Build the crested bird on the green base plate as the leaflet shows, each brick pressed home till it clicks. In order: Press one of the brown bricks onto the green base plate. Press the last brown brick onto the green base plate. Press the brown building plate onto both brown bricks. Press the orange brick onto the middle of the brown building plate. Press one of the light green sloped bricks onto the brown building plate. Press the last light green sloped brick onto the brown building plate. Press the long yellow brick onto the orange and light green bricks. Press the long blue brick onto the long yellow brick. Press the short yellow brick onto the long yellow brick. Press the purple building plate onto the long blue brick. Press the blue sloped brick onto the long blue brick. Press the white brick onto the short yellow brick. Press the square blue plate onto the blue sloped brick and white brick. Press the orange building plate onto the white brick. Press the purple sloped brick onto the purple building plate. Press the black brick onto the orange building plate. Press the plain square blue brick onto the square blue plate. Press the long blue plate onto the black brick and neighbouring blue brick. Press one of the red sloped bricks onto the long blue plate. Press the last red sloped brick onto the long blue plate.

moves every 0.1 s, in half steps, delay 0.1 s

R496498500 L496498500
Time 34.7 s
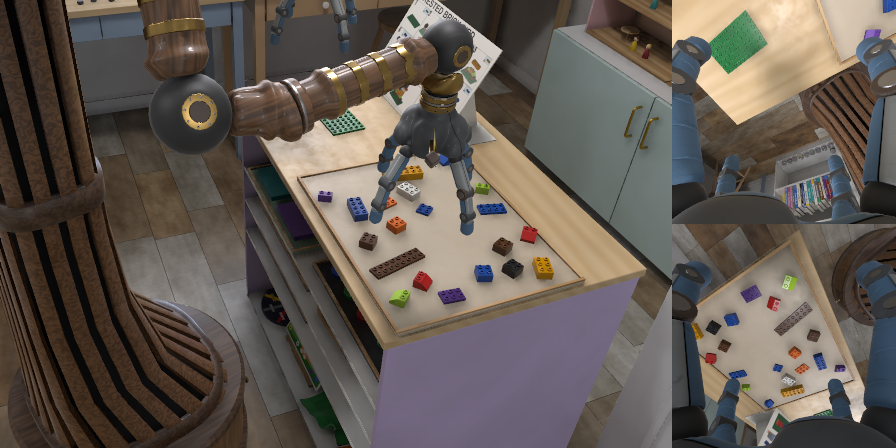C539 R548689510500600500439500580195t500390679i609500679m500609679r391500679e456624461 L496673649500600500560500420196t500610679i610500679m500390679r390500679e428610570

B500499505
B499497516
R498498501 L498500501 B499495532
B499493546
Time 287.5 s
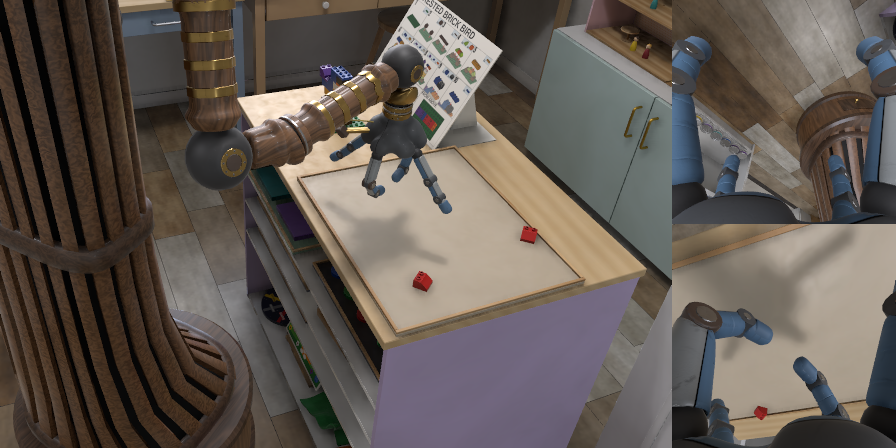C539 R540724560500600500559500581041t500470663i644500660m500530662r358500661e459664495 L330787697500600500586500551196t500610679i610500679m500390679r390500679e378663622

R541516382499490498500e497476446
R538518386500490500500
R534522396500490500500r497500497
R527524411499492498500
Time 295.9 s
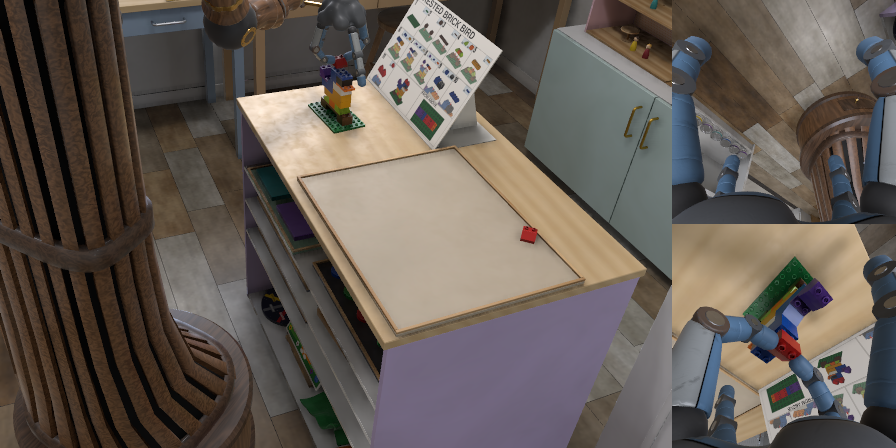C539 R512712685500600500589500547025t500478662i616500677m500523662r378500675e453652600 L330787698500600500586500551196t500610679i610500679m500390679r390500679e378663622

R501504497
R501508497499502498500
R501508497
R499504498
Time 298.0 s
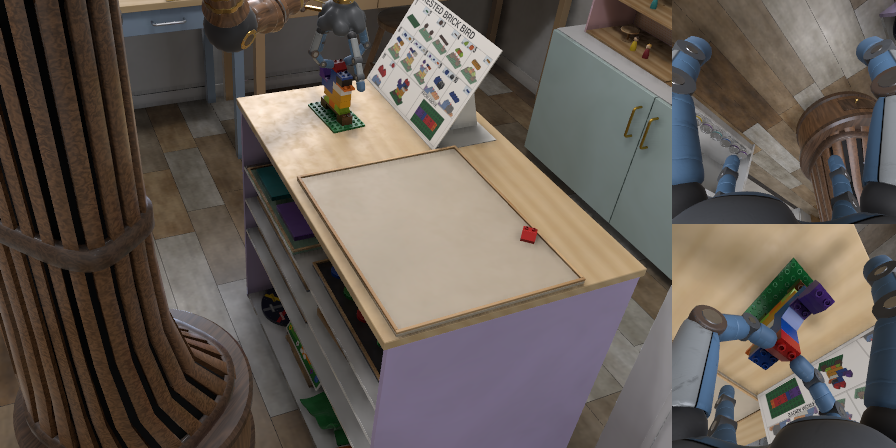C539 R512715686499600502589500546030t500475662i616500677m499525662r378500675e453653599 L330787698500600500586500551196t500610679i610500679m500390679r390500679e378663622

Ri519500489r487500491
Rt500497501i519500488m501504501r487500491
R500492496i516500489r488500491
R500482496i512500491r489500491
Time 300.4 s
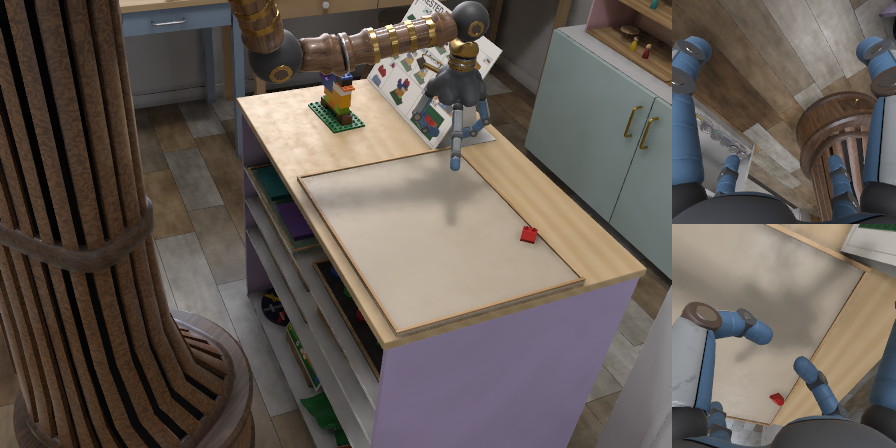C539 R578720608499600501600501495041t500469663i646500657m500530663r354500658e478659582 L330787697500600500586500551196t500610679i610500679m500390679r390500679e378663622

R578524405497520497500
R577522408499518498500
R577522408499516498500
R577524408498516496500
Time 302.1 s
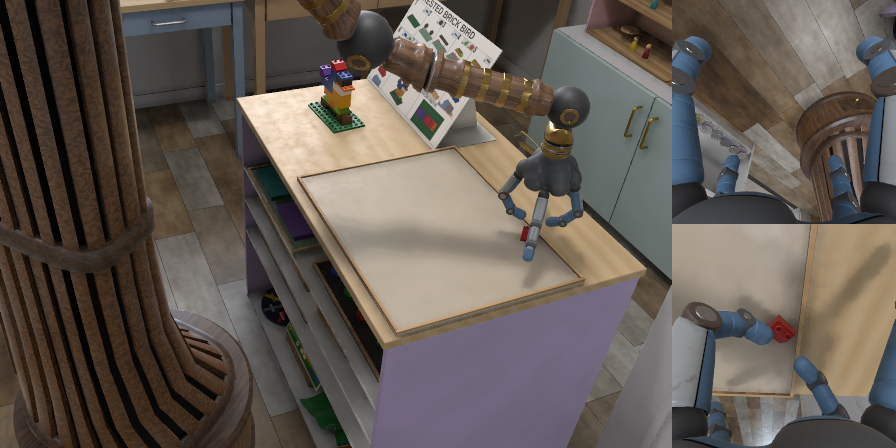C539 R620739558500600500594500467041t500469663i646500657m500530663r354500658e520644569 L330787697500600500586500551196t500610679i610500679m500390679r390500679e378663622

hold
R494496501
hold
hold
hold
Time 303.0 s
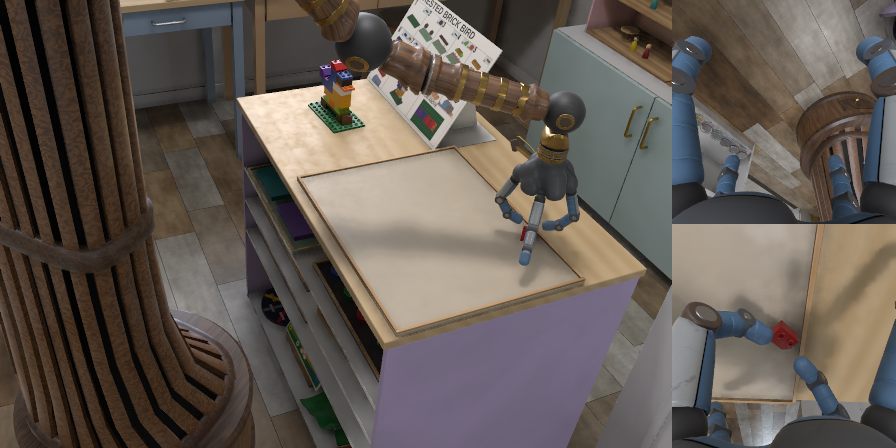C539 R619743558500600500594500467041t500469663i646500657m500530663r354500658e519645569 L330787697500600500586500551196t500610679i610500679m500390679r390500679e378663622

R497522499t500503499i499500501m500497499
R497512499t500501500i501500500m500499500
Rt500503499i498500502m500496498r501500501
Rt500500501i500500499m500500501r500500499
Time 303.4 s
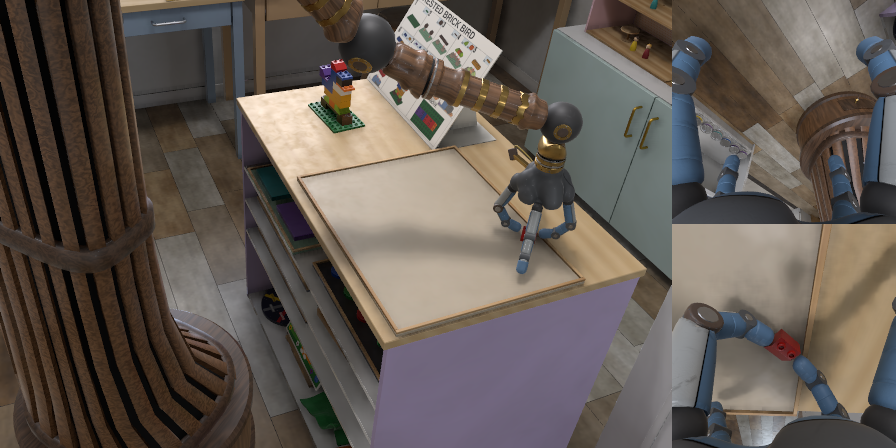C539 R619748558500600500594500467038t500471662i647500657m500529662r354500658e520644567 L330787697500600500586500551196t500610679i610500679m500390679r390500679e378663622

hold
Ri504500497r499500499
Rt500503500i504500496m500498500r497500497
Rt500508500m500492500
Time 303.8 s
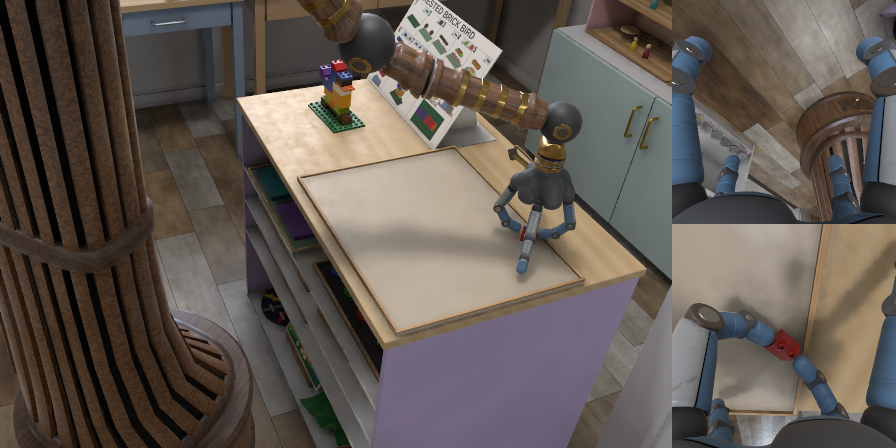C539 R619748558500600500594500467037t500471663i644500660m500528663r358500661e520644567 L330787697500600500586500551196t500610679i610500679m500390679r390500679e378663622

R497498497500498500500t500506500i501500499m500494500
Rt500504497i498500502m500493496r498500498
Rt500509493i494500505m500485489r501500500
Rt500514488i492500506m500477482r504500503
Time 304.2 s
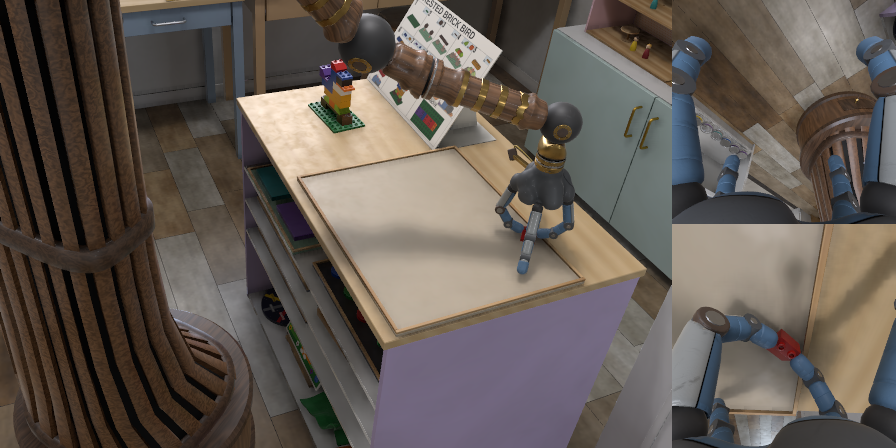C539 R619748558500600500595500468027t500477663i645500659m500524662r359500662e520644567 L330787697500600500586500551196t500610679i610500679m500390679r390500679e378663622

Rt500514489i492500506r506500505
Rt500515490i492500506m500478484r505500504
Ri492500505r503500502
Ri492500505r503500502
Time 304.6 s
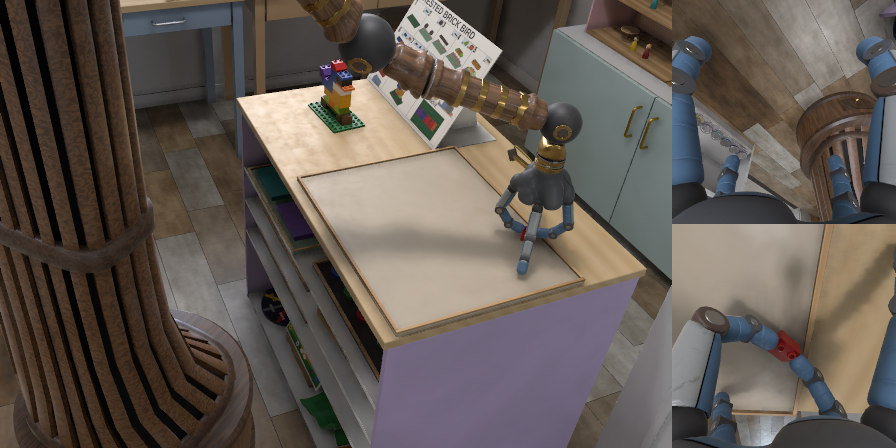C539 R619748558500600500595500468025t500478662i635500666m500523662r367500668e520644567 L330787697500600500586500551196t500610679i610500679m500390679r390500679e378663622

Ri492500505
R498492501i492500505m500477483r503500502
R496484502i492500504r503500502
R492478506i492500504e490500518
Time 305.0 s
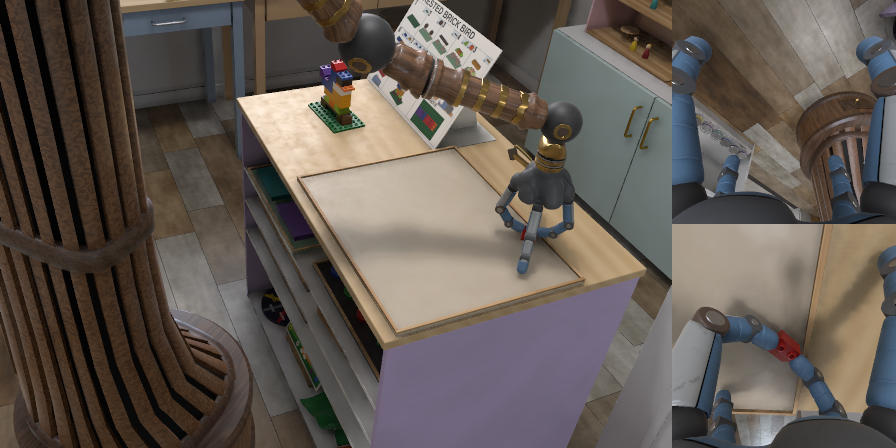C539 R619747558500600500595500468025t500478662i625500672m500523662r370500671e520644567 L330787697500600500586500551196t500610679i610500679m500390679r390500679e378663622

R486474513i493500504
R474468525
R462466537500498500500
R452462553500494500500
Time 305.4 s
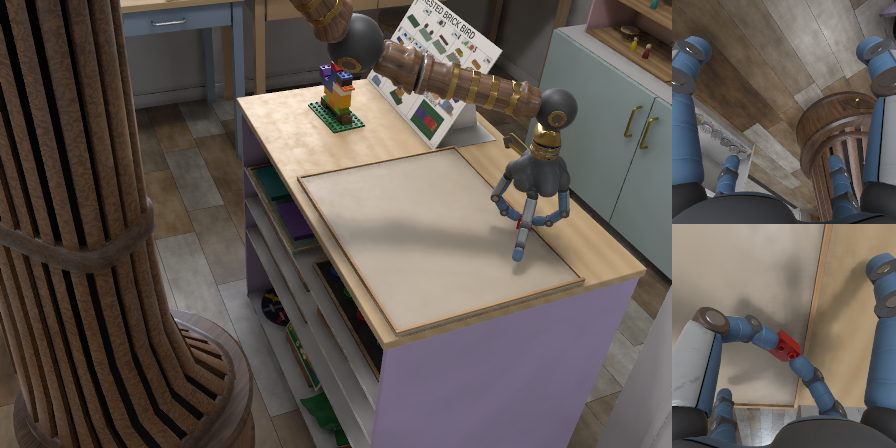C539 R615741563500600500595500468025t500478662i617500676m500523662r372500672e515646572 L330787697500600500586500551196t500610679i610500679m500390679r390500679e378663622

R440460567500490500500
R429460581500486500500
R420462589501484502500
R417462593501484502500
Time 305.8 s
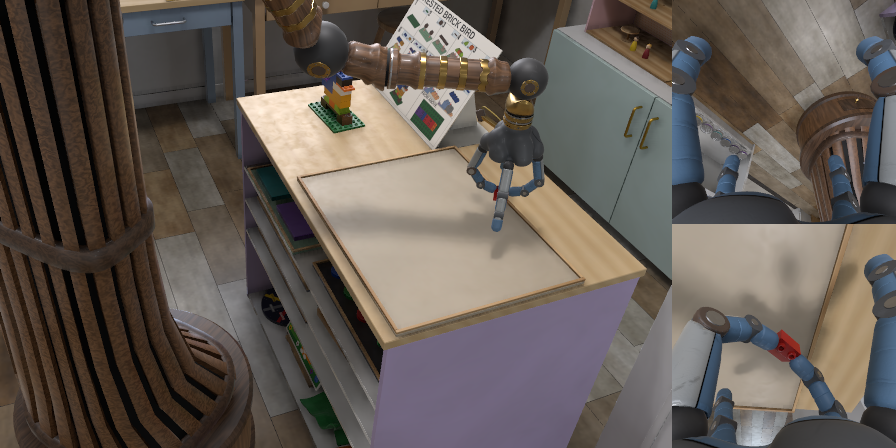C539 R602733578501600500597499476025t500478662i617500677m500523662r372500672e499653578 L330787697500600500586500551196t500610679i610500679m500390679r390500679e378663622

R417462593501482502500e433518517
R418464595501480502500
R418464595499478503500
R417464593500478504500
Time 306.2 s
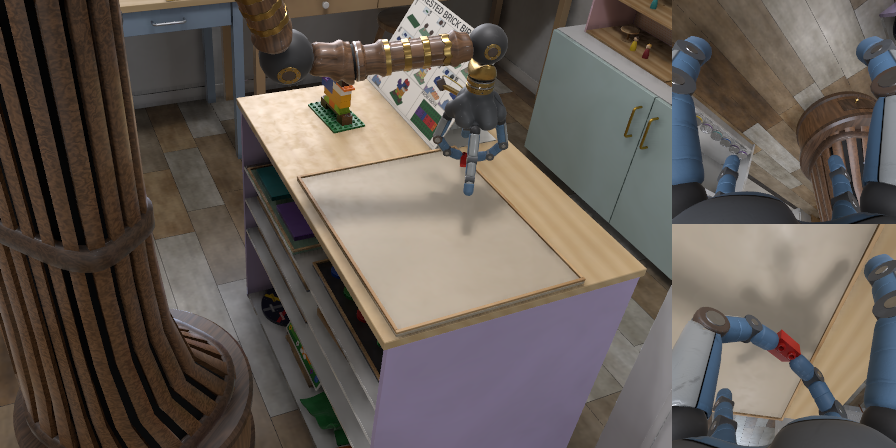C539 R584724599502600500599498490025t500478662i617500677m500523662r372500672e482659580 L330787697500600500586500551196t500610679i610500679m500390679r390500679e378663622

R417464593502478504500
R417464593501478502500
R417462593501478502500
R417462593501476502500e469494523
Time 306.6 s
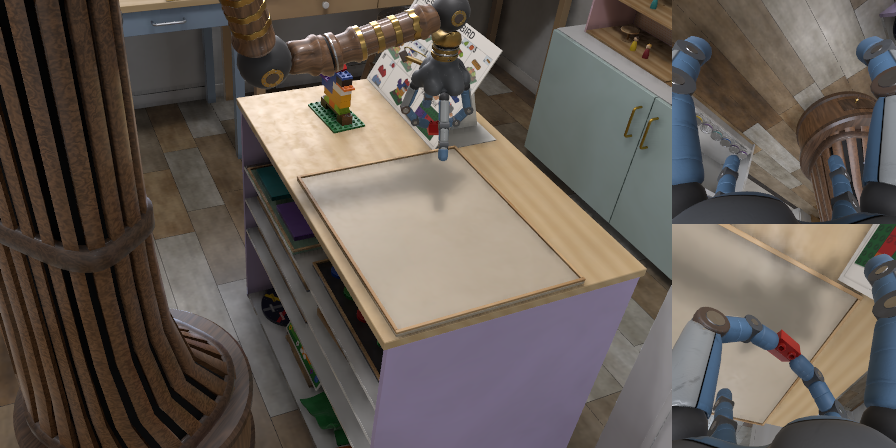C539 R566716620501600500600499507025t500478662i617500677m500523662r372500672e471662579 L330787697500600500586500551196t500610679i610500679m500390679r390500679e378663622

R418464595501476502500
R418464595501478502500
R419464592499478503500
R421462591499480503500
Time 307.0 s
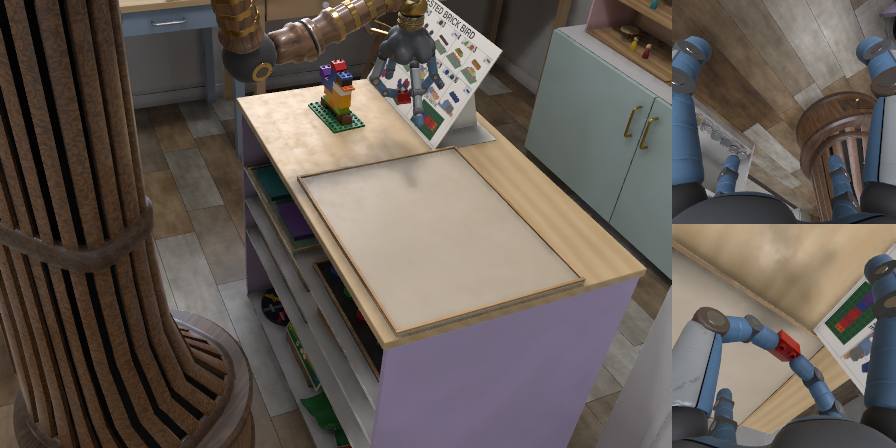C539 R548709641501600500597499524025t500478662i617500677m500523662r372500672e464661583 L330787697500600500586500551196t500610679i610500679m500390679r390500679e378663622

R421462591501482502500
R419466592501482502500
R421470591501482502500e473476547
R427482582501486502500
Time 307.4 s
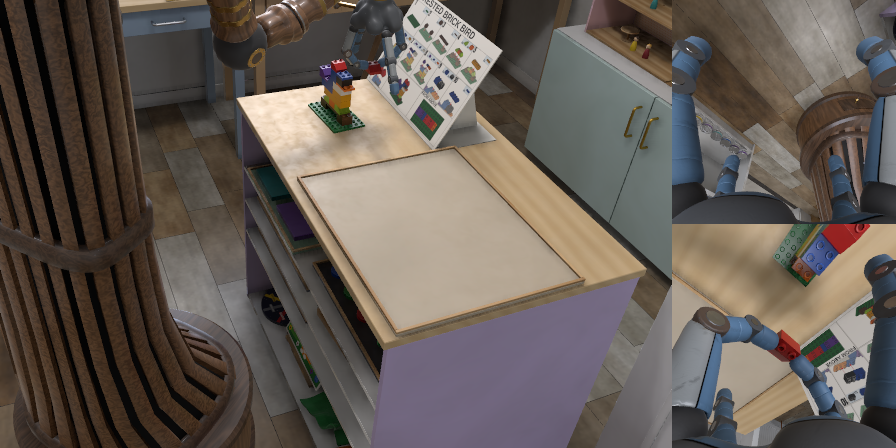C539 R530701662501600499592500538025t500478662i617500677m500523662r372500672e459658590 L330787697500600500586500551196t500610679i610500679m500390679r390500679e378663622

R436494571503490501500
R451512556503492501500
R466526537501494502500
R482530519
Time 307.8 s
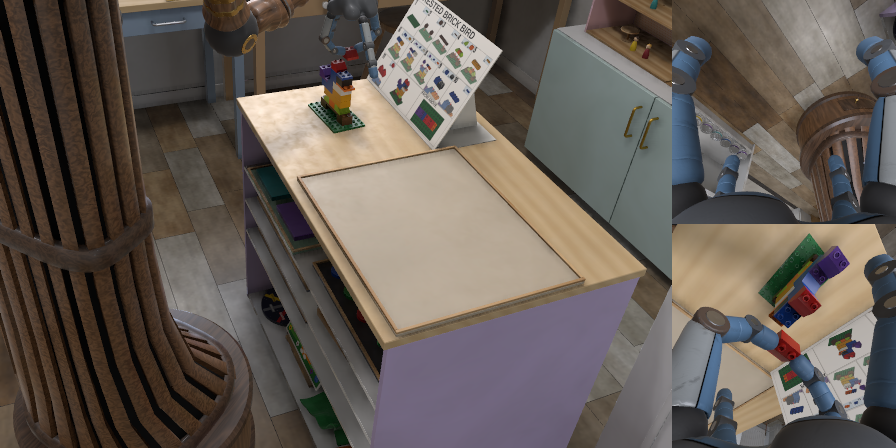C539 R517703677500600499589501545025t500478662i617500677m500523662r372500672e453654597 L330787698500600500586500551196t500610679i610500679m500390679r390500679e378663621

R492528506502498499500
R497520499
R501510497
hold
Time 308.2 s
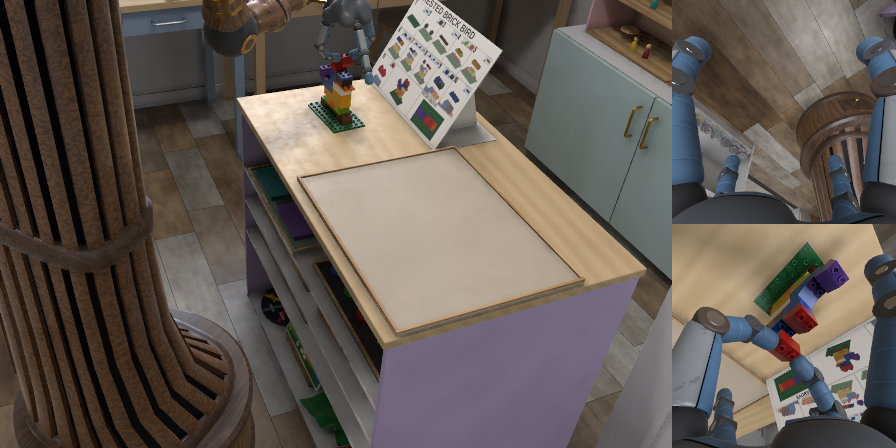C539 R515707679500600500589500546025t500478662i617500677m500523662r372500672e453654597 L330787698500600500586500551196t500610679i610500679m500390679r390500679e378663621

hold
R501500497
hold
hold
R500498496
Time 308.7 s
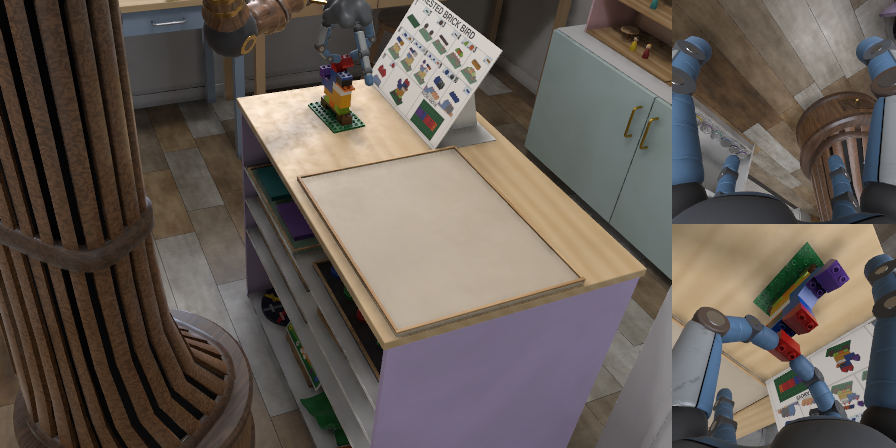C539 R516708679500600500589500546025t500478662i617500677m500523662r372500672e453654597 L330787698500600500586500551196t500610679i610500679m500390679r390500679e378663621

R500504496
R500518496498500501500
R501524497
R500518500
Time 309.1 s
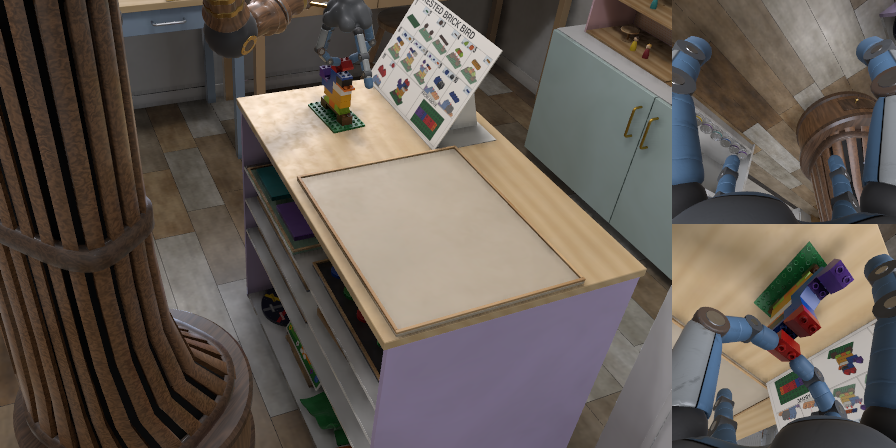C539 R516710678500600499589501546025t500478662i617500677m500523662r372500672e453655596 L330787697500600500586500551196t500610679i610500679m500390679r390500679e378663622

R498510501
R499508498
R500508496
R501508497
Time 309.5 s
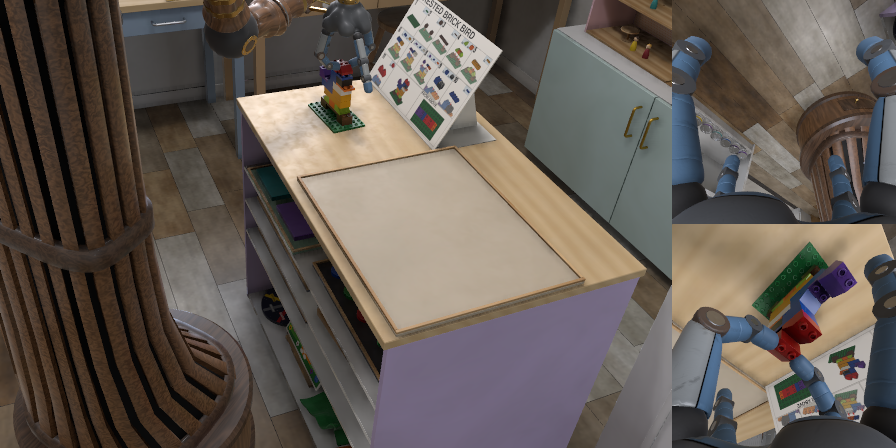C539 R515713679500600499589501546025t500478662i617500677m500523662r372500672e454655596 L330787698500600500586500551196t500610679i610500679m500390679r390500679e378663622

R499508498
R501512497502502499500
R500514496503500501500
R500516496503500501500
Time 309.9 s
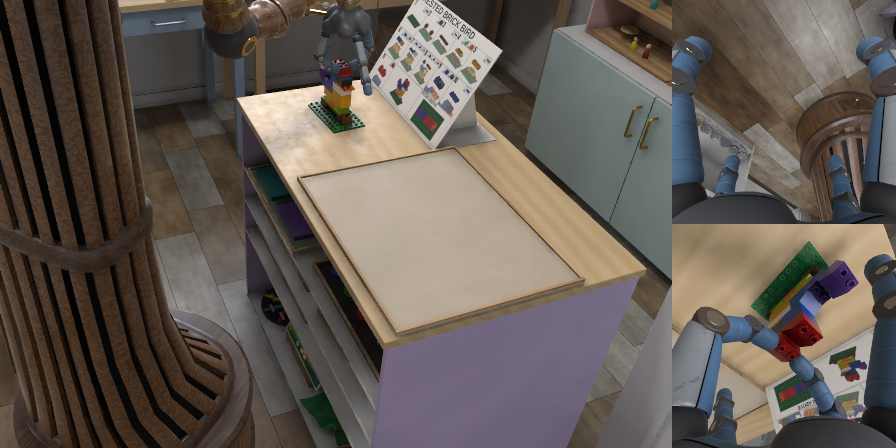C539 R515715679500600500589500546025t500478661i617500677m500523662r372500672e454655596 L330787697500600500586500551196t500610679i610500679m500390679r390500679e378663622

R501516497
R501516497501500502500
hold
hold
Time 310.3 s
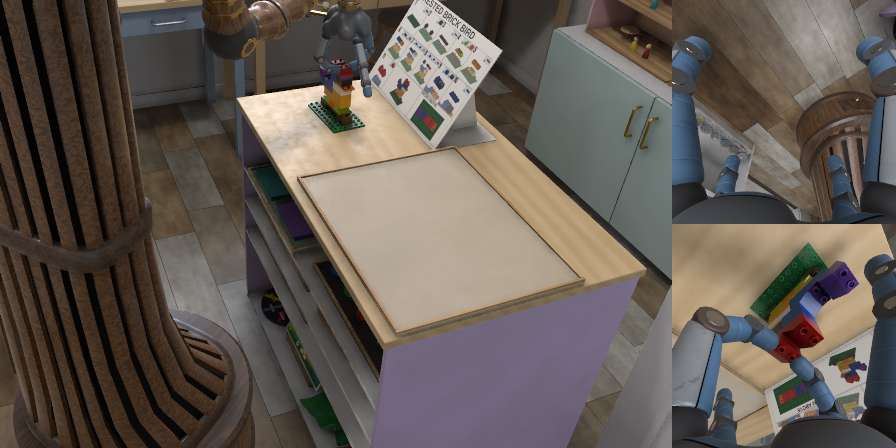C539 R515715679499600501589500546025t500478661i617500677m500523661r372500672e454655595 L330787697500600500586500551196t500610679i610500679m500390679r390500679e378663622

R501508497t500507496i499500500m500487493
R500502496t500501500i500499500m500499500
R500498496t500499500i501500500m500501500
R500496496t500498500i501500500m500502500
Rt500498500m500502500
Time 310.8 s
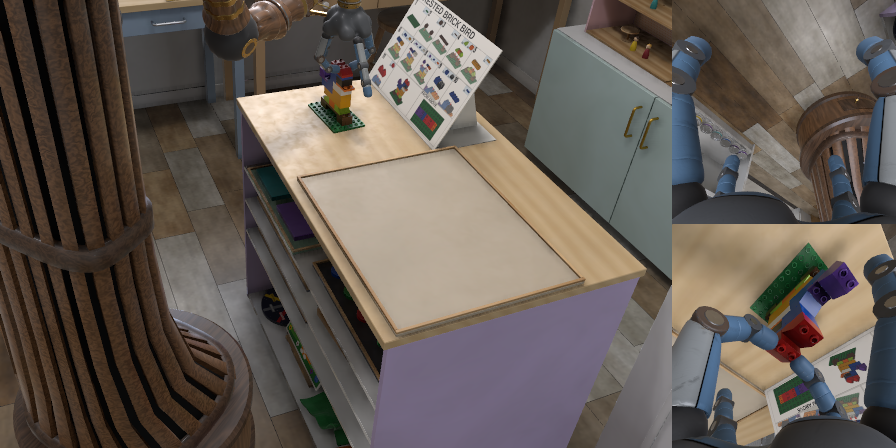C539 R516715679499600501589501546027t500477661i617500677m500524661r372500672e454655595 L330787698500600500586500551196t500610679i610500679m500390679r390500679e378663622

R499496498t500497500m500502500
Rt500495500i512500494m500505500r493500495
Rt500495501i517500490m500504501r490500493
Ri521500487r490500493
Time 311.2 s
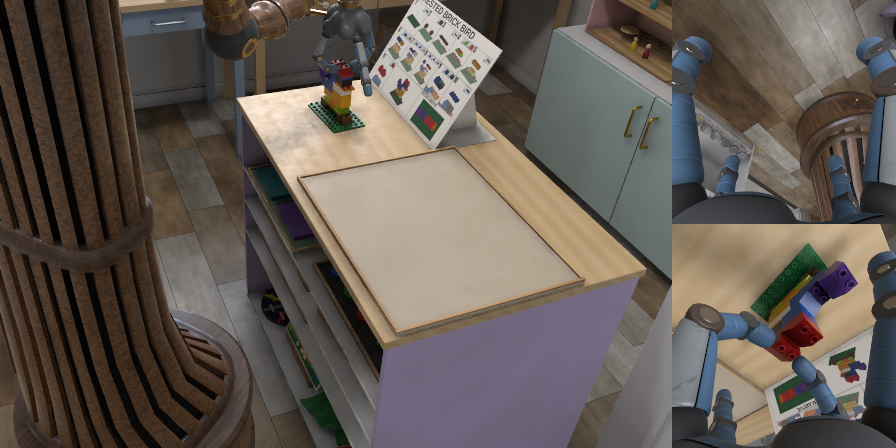C539 R515715679499600501589500546038t500471662i627500672m500529662r367500668e454655595 L330787698500600500586500551196t500610679i610500679m500390679r390500679e378663621

Ri517500488m500502501r491500493
R502500495t500499501i512500491r494500495
Ri506500494r495500496
R503500497i503500497r495500496
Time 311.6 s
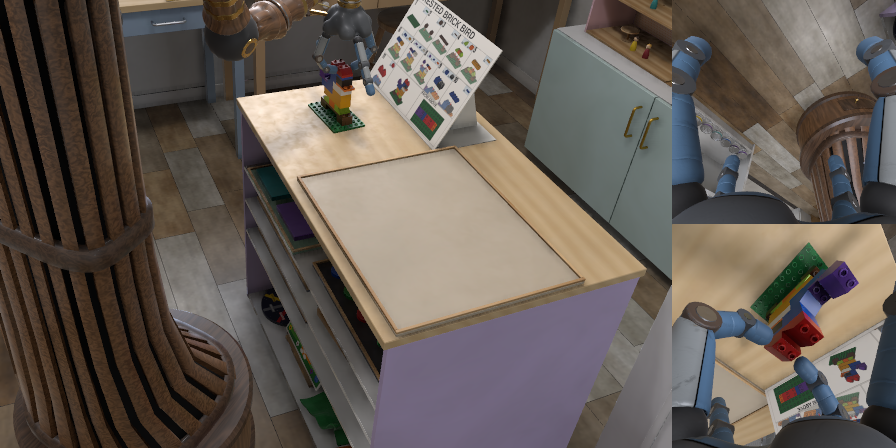C539 R516715678499600501589501546041t500470663i643500660m500530662r359500662e454655595 L330787698500600500586500551196t500610679i610500679m500390679r390500679e378663621

Rr496500496
Rr497500497
Ri501500499r496500497
R501492497
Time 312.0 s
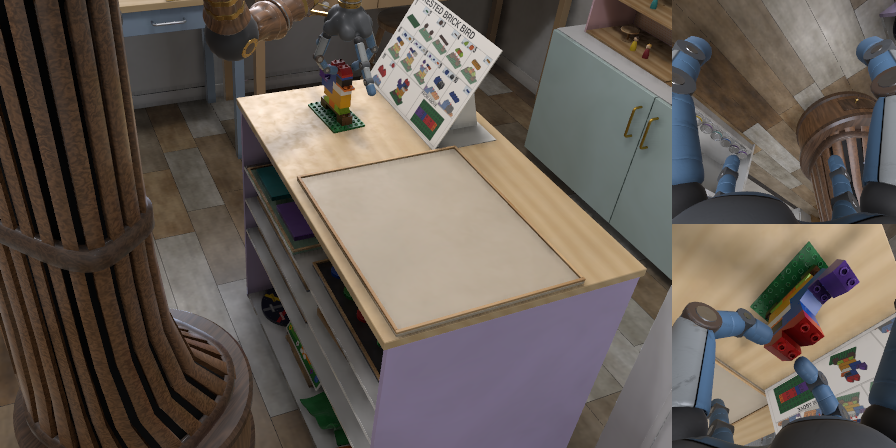C539 R516715678499600501589501546042t500469663i645500658m500531663r358500661e454655595 L330787698500600500586500551196t500610679i610500679m500390679r390500679e378663621

R500484496r497500497
R498470496
R499454498
R496438495e492488517
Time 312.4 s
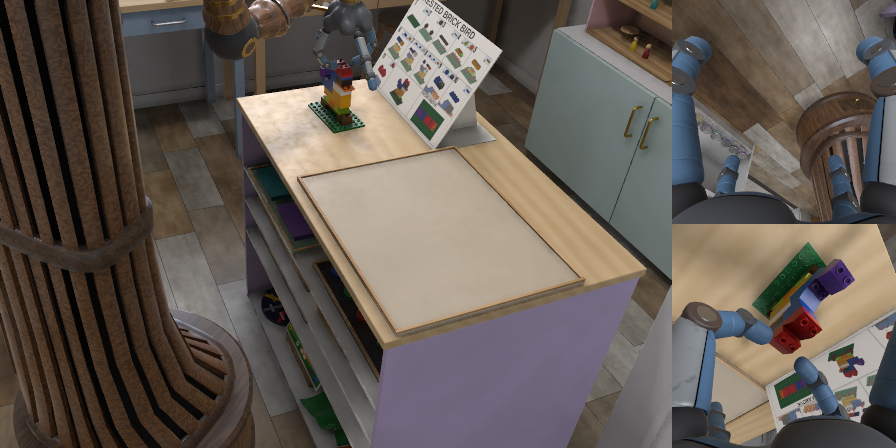C539 R516710678499600501589500546042t500469663i646500657m500531663r354500657e454655595 L330787698500600500586500551196t500610679i610500679m500390679r390500679e378663621

R490426487e489490514
R478426475e487498501
R466434465e481506491
R460448461e457500498
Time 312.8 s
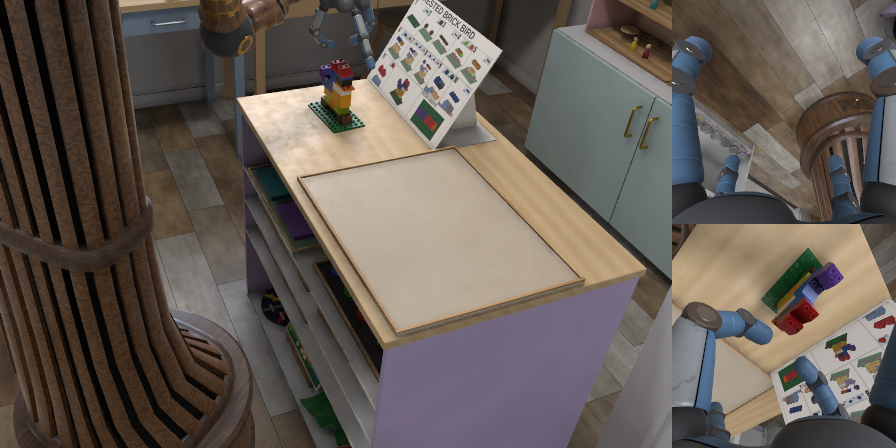C539 R511693674500600502589500546042t500469663i646500657m500531663r354500657e450655595 L330787698500600500586500551196t500610679i610500679m500390679r390500679e378663622

R463466462e435488512
R467480467e431482516
R475492474e449484513
R484496483e468488508
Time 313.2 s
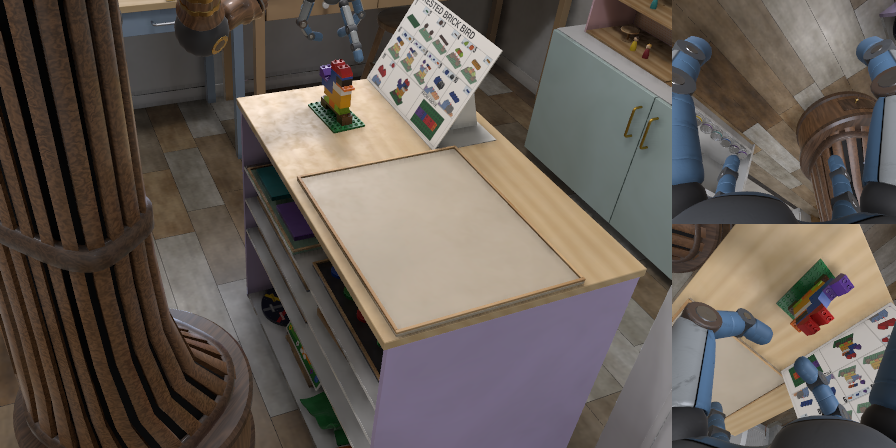C539 R505688668499600502589500546042t500469663i646500657m500531663r354500657e439654596 L330787697500600500586500551196t500610679i610500679m500390679r390500679e378663622

R495498489e487494506
hold
hold
hold
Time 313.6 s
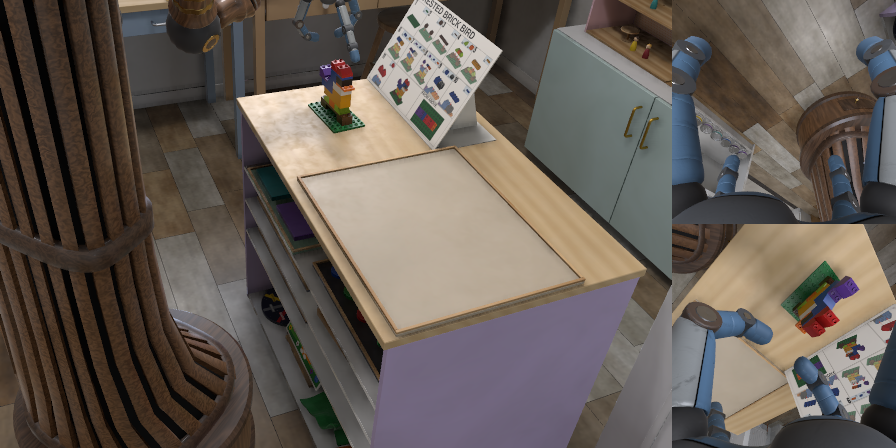C539 R503687666499600501589500546042t500469663i646500657m500531663r354500657e435653596 L330787698500600500586500551196t500610679i610500679m500390679r390500679e378663622

R499498498
hold
hold
hold
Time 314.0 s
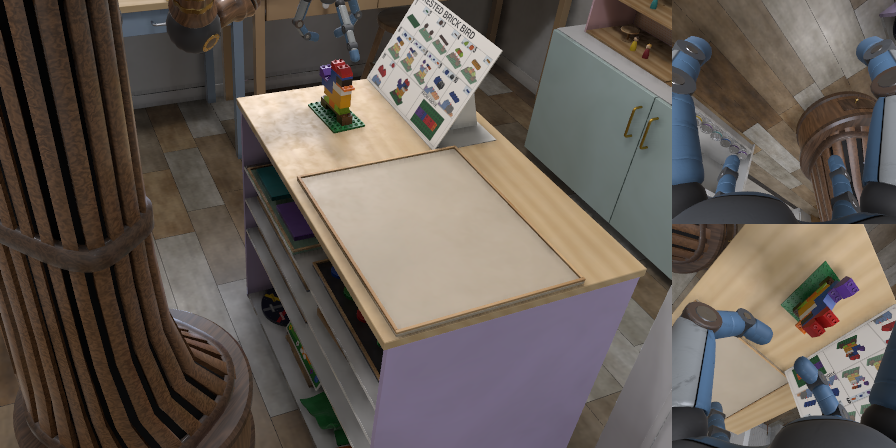C539 R503687666499600501589500546042t500469663i646500657m500531663r354500657e435653596 L330787698500600500586500551196t500610679i610500679m500390679r390500679e378663622

hold
hold
hold
hold
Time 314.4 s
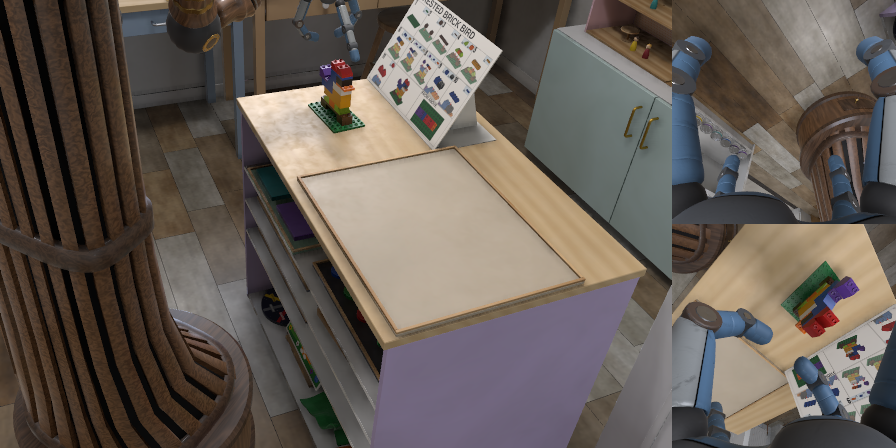C539 R503687666499600501589500546042t500469663i646500657m500531663r354500657e435653596 L330787698500600500586500551196t500610679i610500679m500390679r390500679e378663622

hold
hold
hold
hold
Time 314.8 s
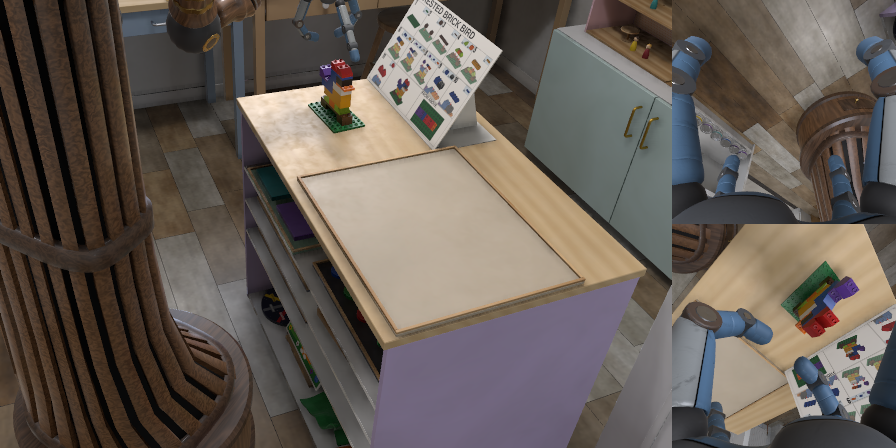C539 R503687666499600501589500546042t500469663i646500657m500531663r354500657e435653596 L330787698500600500586500551196t500610679i610500679m500390679r390500679e378663622

done
